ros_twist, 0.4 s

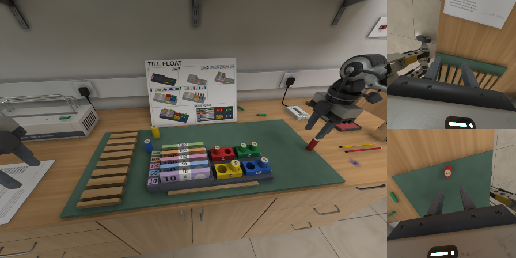R 429 -476 116, 0 0 -100, -100 1 0, 39. L 358 360 146, 0 0 -100, 100 -1 0, 48. Base. Camera 124 -11 434, 76 -10 -65, -13 -99 0

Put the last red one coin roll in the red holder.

right_twist: {linear: {x: 0.001, y: -0.073, z: -0.047}, angular: {x: 0.00, y: 0.00, z: 0.00}}
right_gripper: {position: 0.039}
left_twist: {linear: {x: 0.000, y: 0.000, z: 0.000}, angular: {x: 0.00, y: 0.00, z: 0.00}}
left_gripper: {position: 0.048}
cmd_vel: {linear: {x: 0.000, y: 0.000}, angular: {z: 0.000}}
